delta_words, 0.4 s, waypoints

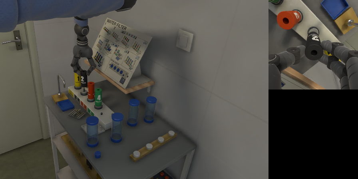R -245 614 1207, 0 99 11, -98 -2 18, 25, tips 0 -25 176, 15 24 178, -15 21 177. Base. Camera 814, 4 51 86, 100 -8 0

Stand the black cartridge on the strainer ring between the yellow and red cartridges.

R left 1 down 11 away 1 tipnear 1 tipleft 1 close 15t500519493i500483494m500487495 B500500500
